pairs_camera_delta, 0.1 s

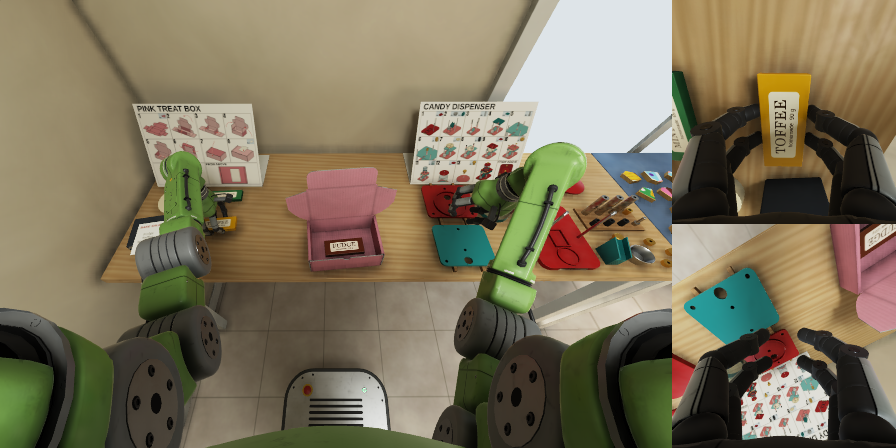R 345 -35 677, -13 26 96, -90 -44 0, 30, tips 19 -23 147, 18 23 146, -18 23 147, -18 -23 147. L -405 -1 870, 0 57 82, 11 82 -57, 46, tips 19 30 146, 18 -32 147, -18 -31 147, -18 31 146. Base. Head 0 55. Camera 1603, 0 -57 -82

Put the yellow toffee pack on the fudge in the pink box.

R: position x=+0 y=+0 z=+0 grip=+1 thumb thumb_x=+0 thumb_y=+0 thumb_z=+0 index index_x=+0 index_y=+0 index_z=+0 middle middle_x=+0 middle_y=+0 middle_z=-1 ring ring_x=+0 ring_y=+0 ring_z=+0 | L: position x=+20 y=+1 z=-8 rotation rx=+0.4 ry=+0.0 rz=+0.0 grip=-15 thumb thumb_x=+0 thumb_y=-11 thumb_z=-3 index index_x=+0 index_y=+17 index_z=-4 middle middle_x=+0 middle_y=+16 middle_z=-4 ring ring_x=+0 ring_y=-16 ring_z=-4 | base forward=+0 left=+0 turn_left=+0.0
